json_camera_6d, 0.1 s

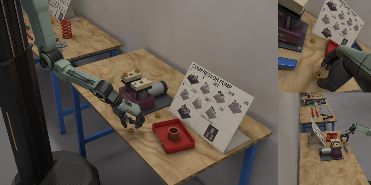R -40 161 1707, 0 84 54, 99 -7 9, 38, tips 19 27 149, 31 84 150, 8 85 150, -13 49 80. Base. Camera 1103, -1 -84 -54
{"arm": {"position": [-0.040, 0.161, 1.707], "rotation": [-0.113, -0.535, 0.837, 0.994, -0.065, 0.093], "gripper": 0.038, "thumb": [0.019, 0.027, 0.149], "index": [0.031, 0.084, 0.150], "middle": [0.008, 0.085, 0.150], "ring": [-0.013, 0.049, 0.080]}, "base": [0.000, 0.000, 0.000]}

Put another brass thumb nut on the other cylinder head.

{"arm": {"position": [-0.042, 0.168, 1.712], "rotation": [-0.113, -0.535, 0.837, 0.994, -0.064, 0.093], "gripper": 0.038, "thumb": [0.019, 0.027, 0.148], "index": [0.031, 0.084, 0.150], "middle": [0.008, 0.085, 0.150], "ring": [-0.013, 0.049, 0.080]}, "base": [0.000, 0.000, 0.000]}
